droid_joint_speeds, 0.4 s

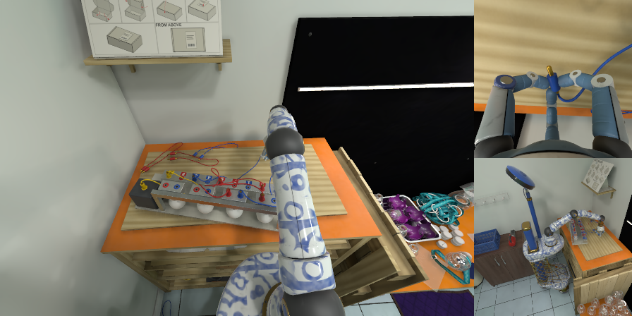R joints -4 59 -19 58 19 64 -80, 677 -51 924, 3 1 -100, 41 91 2, 13, tips 0 -14 131, 15 8 133, -12 4 131. Torso joints 571. Base. Head -3 46. Camera 21 147 1597, 70 -3 -72, -5 -100 0

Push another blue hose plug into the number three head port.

[0.19, 0.03, 0.22, -0.13, -0.24, -0.01, -1.43, 1.00, 0.000, 0.000, 0.000, 0.000, 0.000, 0.000, 0.000, 0.000, 0.000, 0.001, 0.000, 0.000, 0.000, 0.00, 0.00]
